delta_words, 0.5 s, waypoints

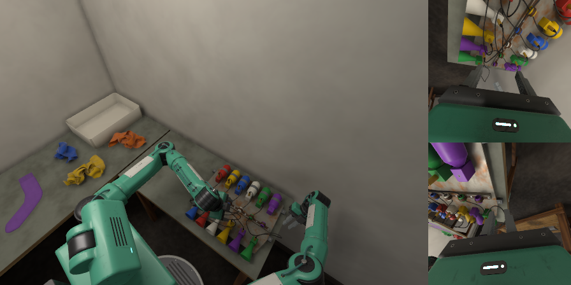R 381 1041 366, -48 85 -21, 78 32 -54, 22. L 78 924 391, 46 87 17, 24 -30 92, 76. Base. Camera 1145, 1 76 66, 100 -1 0

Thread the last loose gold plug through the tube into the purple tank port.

R right 0 L left 68 up 15 away 129 tipaway 8 cw 36 tipleft 20 open 24 B500500500
